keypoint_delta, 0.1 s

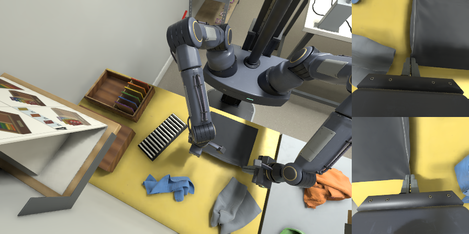R 70 759 189, 0 100 0, -43 0 -90, 2. L 274 760 91, -38 90 19, 44 0 90, 2. Base. Camera 801, -4 91 42, 100 4 0

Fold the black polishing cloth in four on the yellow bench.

R492502483497500495501500503 L491501482498500496502500504 B500500500
